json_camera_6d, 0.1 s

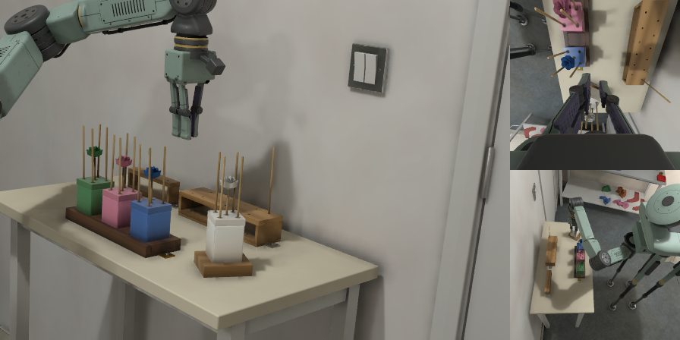R -128 -80 1508, -6 97 24, 71 -12 69, 15. Base. Camera 520, 8 -97 -23
{"arm": {"position": [-0.128, -0.080, 1.508], "rotation": [-0.697, -0.215, 0.684, 0.714, -0.124, 0.689], "gripper": 0.015}, "base": [0.000, 0.000, 0.000]}

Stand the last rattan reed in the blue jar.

{"arm": {"position": [-0.085, -0.087, 1.529], "rotation": [-0.698, -0.221, 0.682, 0.713, -0.126, 0.689], "gripper": 0.015}, "base": [0.000, 0.000, 0.000]}
